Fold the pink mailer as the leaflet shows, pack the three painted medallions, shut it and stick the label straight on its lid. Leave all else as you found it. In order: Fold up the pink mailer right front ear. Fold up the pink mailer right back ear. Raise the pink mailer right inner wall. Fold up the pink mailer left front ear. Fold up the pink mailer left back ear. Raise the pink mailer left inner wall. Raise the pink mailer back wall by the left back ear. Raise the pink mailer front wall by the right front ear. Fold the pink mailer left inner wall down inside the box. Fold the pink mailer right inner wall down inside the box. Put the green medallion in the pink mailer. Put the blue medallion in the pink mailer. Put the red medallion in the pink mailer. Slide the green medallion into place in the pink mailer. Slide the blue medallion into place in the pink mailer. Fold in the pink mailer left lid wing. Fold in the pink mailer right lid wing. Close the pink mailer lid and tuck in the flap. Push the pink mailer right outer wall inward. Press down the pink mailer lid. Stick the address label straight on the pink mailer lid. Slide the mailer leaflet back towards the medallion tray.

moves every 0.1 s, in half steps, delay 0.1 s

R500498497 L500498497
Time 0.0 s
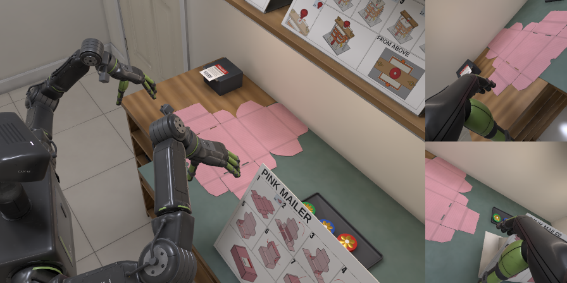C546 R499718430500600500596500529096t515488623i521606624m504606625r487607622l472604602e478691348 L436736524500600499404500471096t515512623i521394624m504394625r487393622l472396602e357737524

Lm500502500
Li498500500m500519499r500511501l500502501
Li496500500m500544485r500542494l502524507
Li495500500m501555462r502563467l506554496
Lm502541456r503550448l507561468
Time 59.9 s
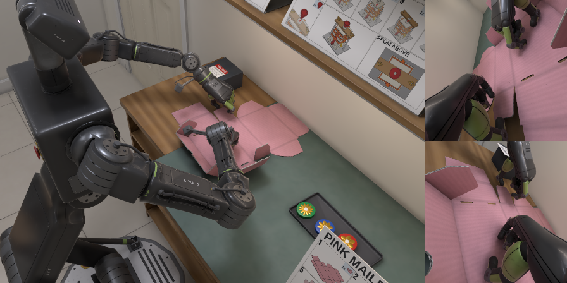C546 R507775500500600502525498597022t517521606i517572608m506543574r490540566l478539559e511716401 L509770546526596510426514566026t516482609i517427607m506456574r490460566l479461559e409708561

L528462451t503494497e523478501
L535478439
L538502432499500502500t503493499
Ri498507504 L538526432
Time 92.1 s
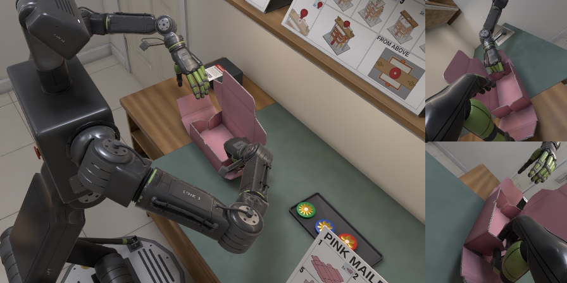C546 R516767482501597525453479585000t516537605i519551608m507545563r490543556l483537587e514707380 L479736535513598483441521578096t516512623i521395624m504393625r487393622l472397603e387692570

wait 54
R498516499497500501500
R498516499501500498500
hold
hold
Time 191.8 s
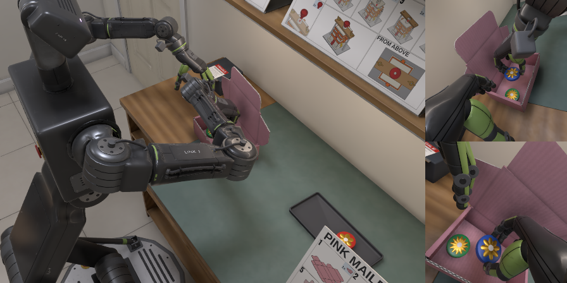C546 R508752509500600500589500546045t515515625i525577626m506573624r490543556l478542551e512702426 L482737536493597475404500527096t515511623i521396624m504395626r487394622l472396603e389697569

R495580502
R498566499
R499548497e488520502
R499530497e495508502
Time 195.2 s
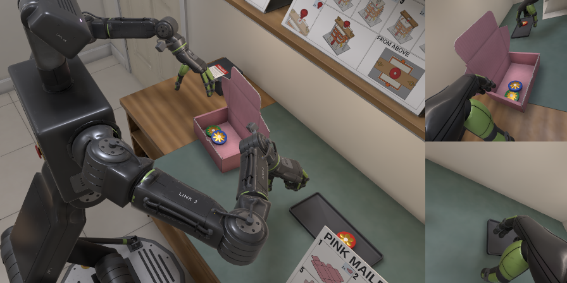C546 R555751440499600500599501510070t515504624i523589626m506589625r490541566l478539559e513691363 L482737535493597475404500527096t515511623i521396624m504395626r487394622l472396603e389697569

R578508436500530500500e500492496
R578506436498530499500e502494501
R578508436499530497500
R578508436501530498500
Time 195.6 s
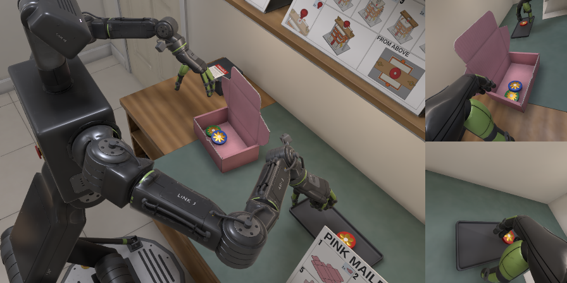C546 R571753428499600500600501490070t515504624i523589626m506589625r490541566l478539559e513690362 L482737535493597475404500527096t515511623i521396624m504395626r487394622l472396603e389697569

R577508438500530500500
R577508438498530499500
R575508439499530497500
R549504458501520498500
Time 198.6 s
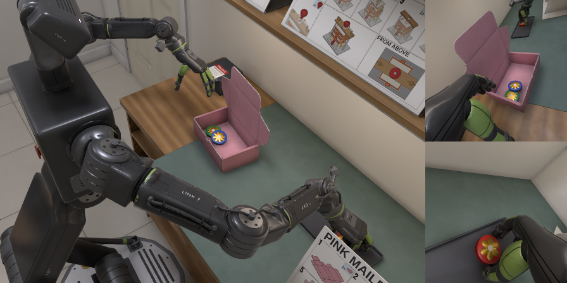C546 R593770409501600500591499460061t515509624i524582626m506587625r490541566l478539559e515697371 L482737535493597475404500527096t515511623i521396624m504395626r487394622l472396603e389697569

Rt500501500i499495500
Ri500495500
Ri500495500
Ri500495500
Ri500495500
R494512499
Ri500494499m500501500
hold
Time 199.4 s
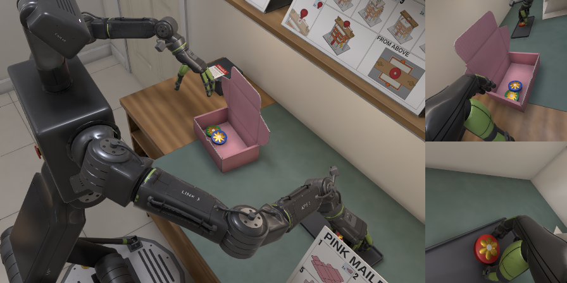C546 R593770409501600500591499459059t515509624i524579626m506587625r490541566l478539559e515697371 L482737535493597475404500527096t515511623i521396624m504395626r487394622l472396603e389697569

Rt501506500i499497499m500497500r500500499
Rt501516499i499495499m500491499r500500497l501501498
Rt502526497i499490499m500486499
Rt502528495i499489498m500485498r500500497l501501497
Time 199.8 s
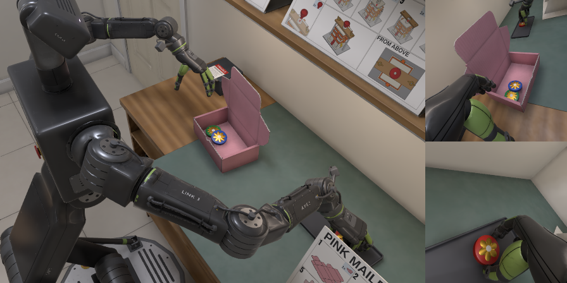C546 R593770410500600500591500460050t514513624i523575625m506581624r490541564l479540558e515697371 L482737535493597475404500527096t515511623i521396624m504395626r487394622l472396603e389697569

Rt503528495i499487498m500490498r500500497
R499504497t503526495i499483497m500493499l500500498
R493478501499498502500r500500497l500500498
R484454513500494500500i498481497l500500498
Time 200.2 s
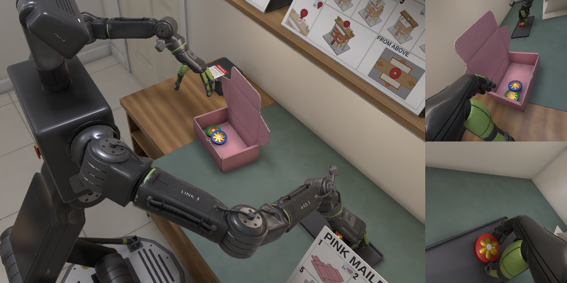C546 R592768410500600500592500460041t513518624i525577626m506570623r490541561l479540555e515696371 L482737536493597475404500527096t515511623i521396624m504395626r487394622l472396603e389697569

R460448533500488500500t505525494i497477495m500496499r500501497l500501498
R435460550500484500500
R424470561500482500500r500501497l500501498e496488485
R422476564500480500500e500492496
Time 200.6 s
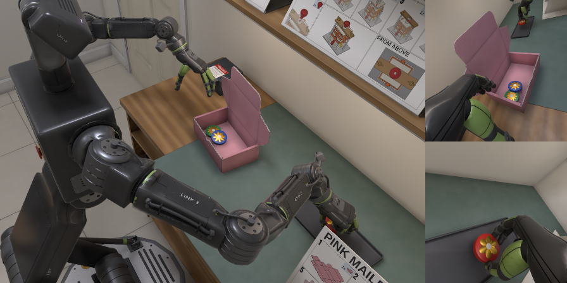C546 R580760420500600500595500470040t514518624i524577626m506570623r490541558l478541553e513693366 L482737535493597475404500528096t515511623i521396624m504395626r487394622l472396603e389697569

R422478564500480500500e502494501
R422480564499480502500r500501499l500501499
R425478563500480500500
R422478564502480501500
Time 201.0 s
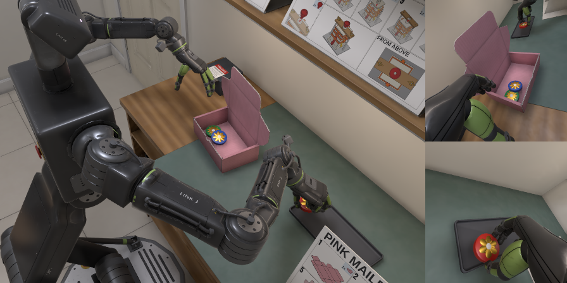C546 R566756432500600499599499483040t514518624i524577626m506570623r490542557l478542551e514692366 L482737535493597475404500527096t515511623i521396624m504395626r487394622l472396603e389697569

R420480563501480503500t505521496i497479496m500498500r500501499
R422480564499480502500t505517497i498481496m500500501e511502529
R425480563500480500500e513500534
R425478563500480500500e514502539
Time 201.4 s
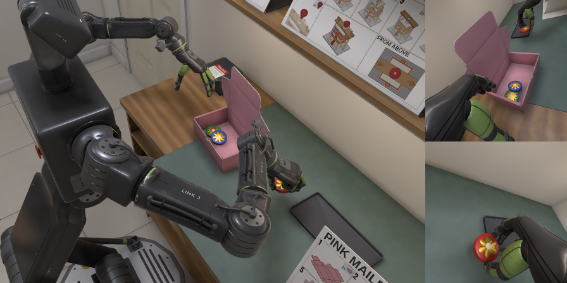C546 R549752446500600500600500498041t515517624i524577626m506570624r490543556l478542551e515693370 L482737535493597475404500527096t515511623i521396624m504395626r487394622l472396603e389697569

R423480562499480502500t503518497m500500499e513506545
R424478565502480501500t502513498i497484497m500502500e512508553
R428484569502478501500t502511498i498485497m500503500e511508559
R437490575500476500500
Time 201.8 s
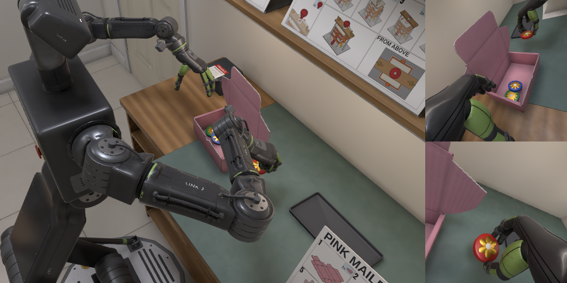C546 R532748463500600500599500515043t515516624i524577626m506572624r490543556l478542551e519695383 L482737535493597475404500527096t515511623i521396624m504395626r487394622l472396603e389697569

R444496583500474500500t503514498i498484497
R452502586500474500500t503518497i498484497m500498499
R455504589500474500500t503521496i498483496m500497499e501506579
R456504590502474501500t503523495i498482496m500496499e496504579
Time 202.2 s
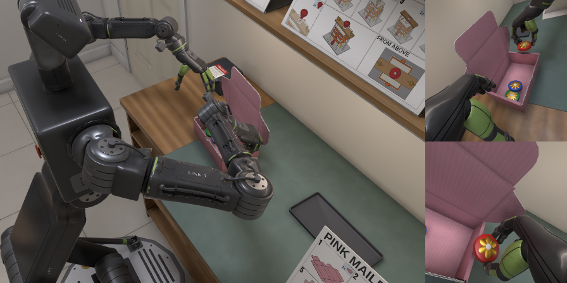C546 R521749482500600499594500534043t515516624i524576626m506571623r490543556l478542551e519697400 L482737536493597475404500527096t515511623i521396624m504395626r487394622l472396603e389697569

R457510588502480501500t503526495i498480496m500496500e490508583
R460516576500488500500t504526494i498479495m500497499
R475510543t504526494m500497499
R491502511502498501500i497478495
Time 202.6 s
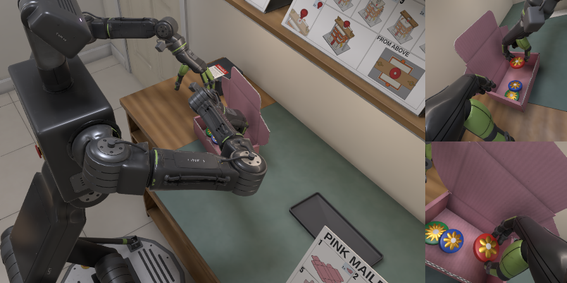C546 R513751498500600499590500544040t515517624i524577626m506569623r490543556l478542551e517699415 L482737536493597475404500527096t515511623i521396624m504395626r487394622l472396603e389697569

hold
Rt504522496i498479495m500499500
Rt503517497i498481496m500501501
Rt503518497
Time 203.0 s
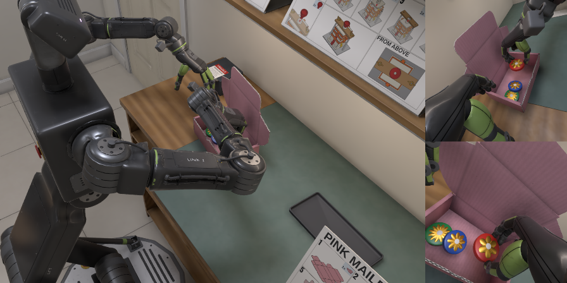C546 R513751498500600500590500544041t515517624i524576626m506569623r490543556l478542551e517699414 L482737535493597475404500528096t515511623i521396624m504395626r487394622l472396603e389697569

Rm500501500
Ri498482496
R500512496
R500546496
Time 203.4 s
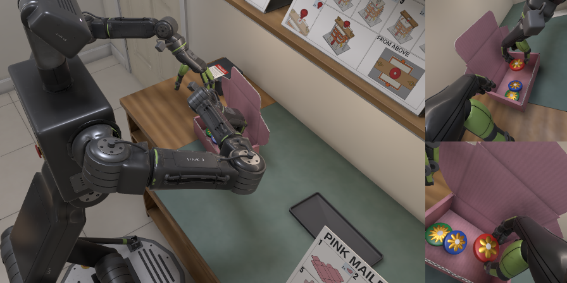C546 R513752498500600500590500544042t515517624i523576626m506570623r490543556l478542551e517699414 L482737536493597475404500527096t515511623i521396624m504395626r487394622l472396603e389697569

R499572497t503521496i498481496m500499500
R498574499t504523495i498480495m500498499
R499562497t504526494i498478495m500496499e488526503
R499542497
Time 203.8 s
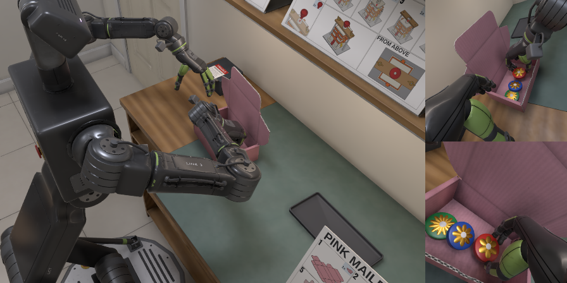C546 R513768498500600500590501544041t515517624i523576626m506569623r490543556l478542551e514707414 L482737536493597475404500527096t515511623i521396624m504395626r487394622l472396603e389697569

R499524497
R499510497t503520496i498481496m500501500
Rt503521496i499484497
Rt503524495i498482496m500499500
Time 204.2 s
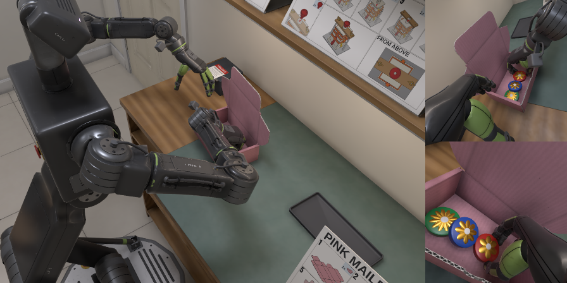C546 R513770498500600501590499544041t515517624i524576626m506569623r490543556l478542551e513708414 L482737535493597475404500527096t515511623i521396624m504395626r487394622l472396603e389697569

Rt504526494i498481496m500497500
Ri498480496
Ri498481496m500498499
hold
hold
hold
hold
hold
hold
hold
hold
hold
hold
Rm500499500
hold
hold
hold
hold
hold
hold
hold
hold
hold
hold
hold
hold
hold
hold
hold
hold
hold
hold
hold
hold
hold
hold
hold
hold
hold
hold
Rt504526494m500500501
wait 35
Rt503526494m500499499
hold
hold
hold
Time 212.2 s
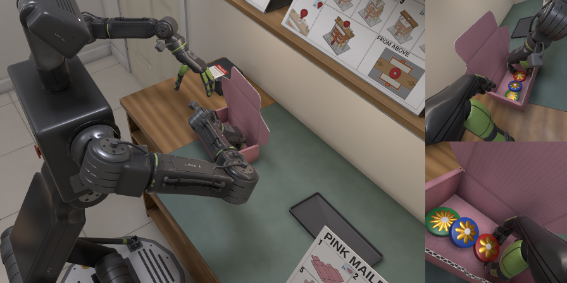C546 R513770498500600501590499544041t514517624i523576626m506569623r490543556l478542551e513708414 L482737536493597475404500527096t515511623i521396624m504395626r487394622l472396603e389697569

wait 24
R500502496t503517497i499487497 L509488504499486502500t500487501i500511501m500508499r500508500l500506503
R500496496t501504500i500497500m500499500 L517478512496472505500t500483501i500516501m500511500r500511500l500509505
R497492497t500498500i500501500m500502500 L520474513496466505500t500485501m500512500r500511500l500510505
R496488498t500496500i499503500m500504500 L520474513496464505500t500487500i500512500m500512500r500511500l500511503
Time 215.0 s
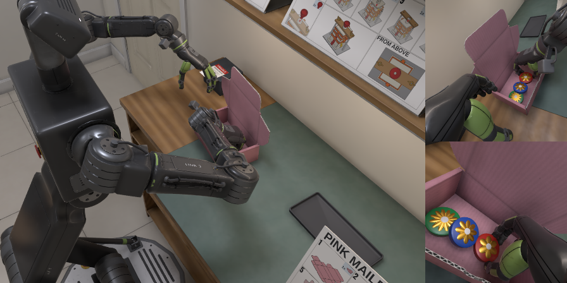C546 R513770498500600500590500544042t514516624i524577626m506570624r490543556l478542551e513708414 L485735537494596472401498514076t515498624i521409625m504404625r487403622l472404607e390696569

R494486499t500494500i499506500m500509501r500499501l500500501 L519474512496464505500t500493500i500510500m500512500r500511500l500511502
R491486505t501488499i500513499m500516501r500498504l501498503 L518472514496466505500t500493500i500505500m500511500r500511500l500505500e514484504
R481490529t501491500i501509500l501498505 L520474515496466505500i500504500m500505500r500505500
R470494554t501495500i501504500m500509501r500499506l500499503e479502563 L520474515496466505500t500499500i500501500m500499500r500505500l500502499
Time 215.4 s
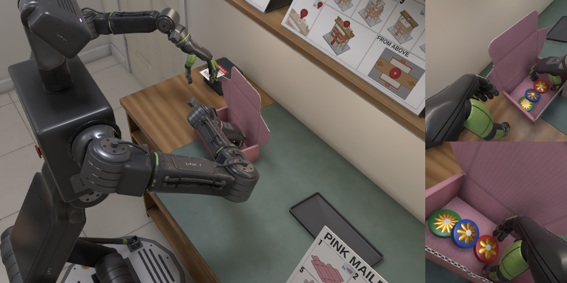C546 R511768501500600500590500544067t515505624i523589625m506585625r490541559l478540554e513708417 L490729541499595468401494485053t515487624i521419625m504419625r487417622l473415609e392693570

R463498569r500499505l501498503e472502575 L520474513496466505500t500495500i500504500m500500499l500503500
R463498571t500501500r500499504l501498503e467502575 L522476514496466505500t500499500i500501500m500501500
R462498567r500500502e464504572 L534478517496470505500t500495500i500503500m500504500
R467498562r500500502l500500502e463502565 L550480522497476503500t500501500i500499500m500502500
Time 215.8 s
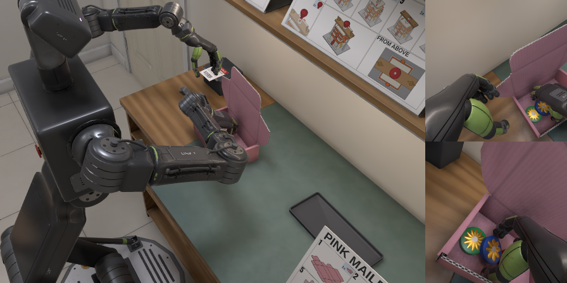C546 R504768514500600500590501544069t515505624i524589626m506588625r490540564l479538557e508708429 L495725545503594465407489464049t515485624i521421625m504419625r487420622l473418609e396691570

R476512544 L569490528499486502500m500501500
R486522522 L582498531
R496516505l500500501 L589504532
R496506498m501501500 L586502529
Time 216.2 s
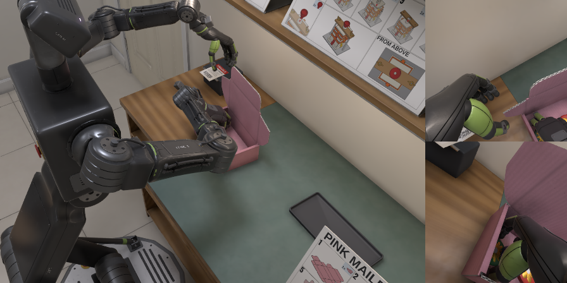C546 R500770523500600500590500544068t515505624i524588626m505587625r490540566l479539559e501710439 L513724552505593464411487456050t515485624i521421625m504421625r487420622l473418609e414691565

L551502518
Rm501502501
Rm501502501 L499498502
L498498499
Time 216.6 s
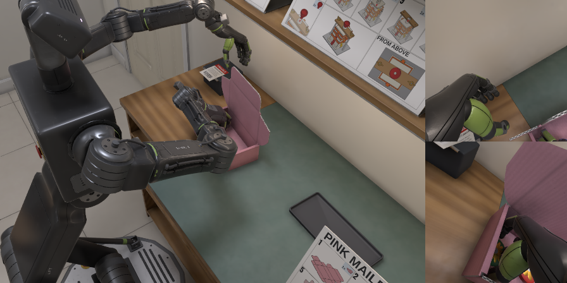C546 R500770523501600500590499544068t515505624i524588626m506588625r490540566l479539560e501710439 L520724555505593464411488456050t515485624i521421625m504421625r487420622l473418609e420691563

R498504495499500502500
R500504496m501501501
hold
Rt500506500i500496500m501495501
R498502495m500495501
